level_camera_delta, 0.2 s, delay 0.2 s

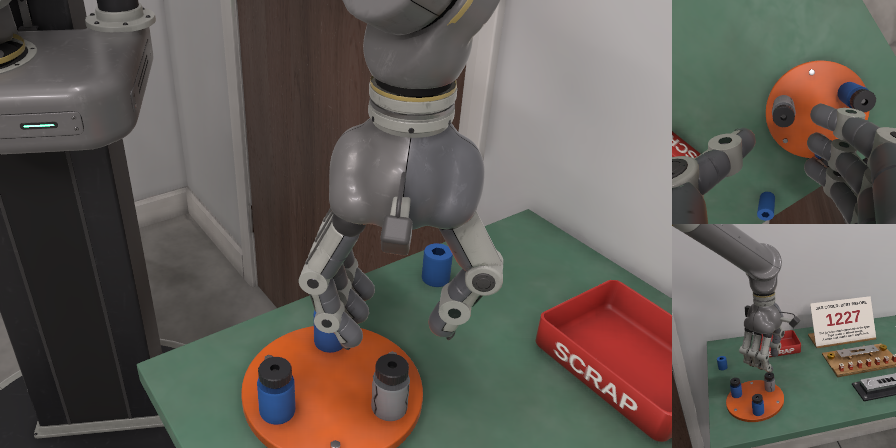R 53 384 447, 0 100 1, -98 0 21, 51, tips 0 -41 176, 30 34 178, 0 34 178, -30 34 178. Base. Camera 1315, 0 56 83, 100 -1 0

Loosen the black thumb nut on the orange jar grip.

R500509498499520500492t500505499i500500500m500500500r500500500 B500500500
